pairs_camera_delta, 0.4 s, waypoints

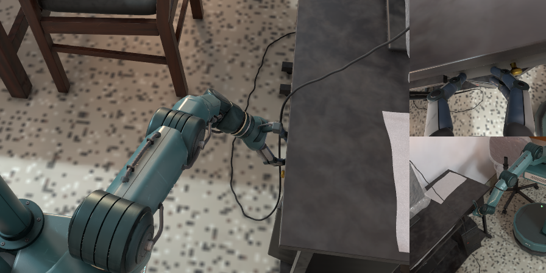R 189 30 1256, 77 40 50, -25 90 -35, 39, tips 0 -26 122, 10 27 123, -10 27 123. Camera 1138, -3 -52 -85

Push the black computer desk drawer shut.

position x=-10 y=-7 z=-11 rotation rx=+0.0 ry=+0.2 rz=+0.2 grip=+6 thumb thumb_x=+0 thumb_y=-7 thumb_z=+1 index index_x=+0 index_y=+1 index_z=+0 middle middle_x=+0 middle_y=+2 middle_z=+0
